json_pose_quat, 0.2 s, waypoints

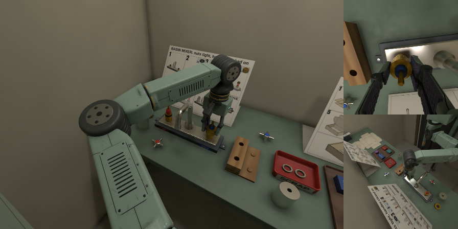R 700 145 78, 0 0 -100, 12 99 0, 39. Base. Head 31 40. Camera 229 44 524, 66 40 -64, 52 -86 0
{"arm": {"position": [0.700, 0.145, 0.078], "rotation": [0.002, 0.063, 0.998, 0.001], "gripper": 0.039}, "base": [0.000, 0.000, 0.000], "head": [0.544, 0.691]}

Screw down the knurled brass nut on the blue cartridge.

{"arm": {"rotation": [0.002, 0.062, 0.998, 0.001], "gripper": 0.048}}
